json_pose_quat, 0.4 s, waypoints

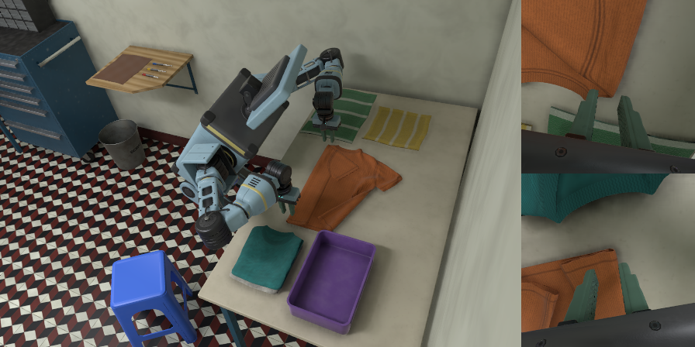R 388 -238 840, 7 0 -100, -100 1 -7, 26. L 395 198 839, 7 0 -100, -100 1 -7, 25. Base. Camera 909 -1165 2118, -39 59 -70, 89 43 -13
{"right": {"position": [0.388, -0.238, 0.840], "rotation": [0.027, -0.702, 0.711, -0.026], "gripper": 0.026}, "left": {"position": [0.395, 0.198, 0.839], "rotation": [0.025, -0.704, 0.709, -0.026], "gripper": 0.025}, "base": [0.000, 0.000, 0.000]}

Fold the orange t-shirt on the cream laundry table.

{"right": {"position": [0.384, -0.240, 0.796], "rotation": [0.029, -0.702, 0.711, -0.032]}, "left": {"position": [0.390, 0.198, 0.796], "rotation": [0.032, -0.704, 0.709, -0.029]}}
